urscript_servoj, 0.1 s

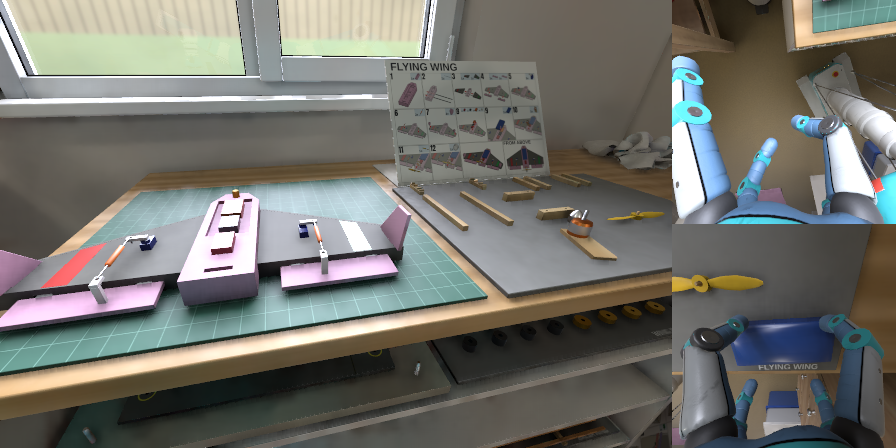R joints 63 116 -127 69 -33 50 -85, 107 -797 47, 0 0 -100, -94 -35 0, 99, tips 0 -56 123, 56 0 123, 0 56 123, -56 0 123. L joints 116 72 -108 119 -69 70 -16, 397 253 196, 0 0 -100, 24 -97 0, 26, tips 0 20 123, 96 0 108, 0 -19 123, -93 0 111. Torso joints 412. Base. Head -36 28. Camera 151 -53 233, 72 -52 -46, -58 -81 0
servoj([1.1028, 2.0242, -2.2183, 1.2045, -0.5818, 0.8687, -1.4805]) # right
rq_move(55) # right
set_thumb([0.000, -0.056, 0.123]) # right
set_index([0.056, 0.000, 0.123]) # right
set_middle([0.000, 0.056, 0.123]) # right
set_ring([-0.056, 0.000, 0.123]) # right
servoj([2.0196, 1.2588, -1.8779, 2.0800, -1.1997, 1.2263, -0.2732]) # left
rq_move(202) # left
set_thumb([0.000, 0.020, 0.123]) # left
set_index([0.096, 0.000, 0.108]) # left
set_middle([0.000, -0.019, 0.123]) # left
set_ring([-0.093, 0.000, 0.111]) # left
set_torso([0.412])
set_base([0.000, 0.000, 0.0000])
set_head([-0.6211, 0.4815])

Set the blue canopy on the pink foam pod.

servoj([1.0979, 1.9929, -2.2475, 1.1857, -0.5268, 0.8560, -1.5447]) # right
rq_move(54) # right
set_ring([-0.057, 0.000, 0.123]) # right
rq_move(203) # left
set_middle([0.000, -0.020, 0.123]) # left
set_ring([-0.096, 0.000, 0.108]) # left
set_head([-0.6191, 0.4815])
